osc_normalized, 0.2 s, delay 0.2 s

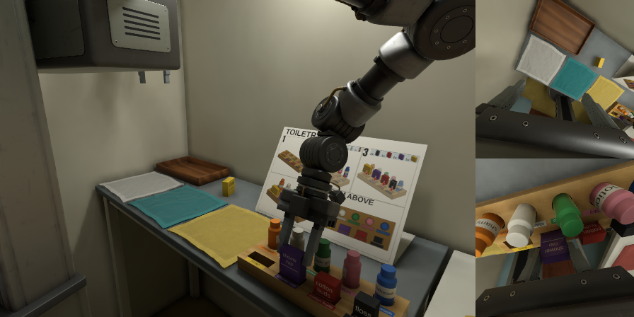R 197 -382 885, -40 11 -91, -27 -96 0, 49. L 513 273 1223, 0 0 -100, 0 -100 0, 110. Camera -291 -528 1219, 84 47 -27, 49 -87 -1

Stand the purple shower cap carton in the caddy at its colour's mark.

[-0.001, -0.003, -0.056, 0.000, 0.000, 0.000, 0.15, 0.000, 0.000, 0.000, 0.000, 0.000, 0.000, -1.00]
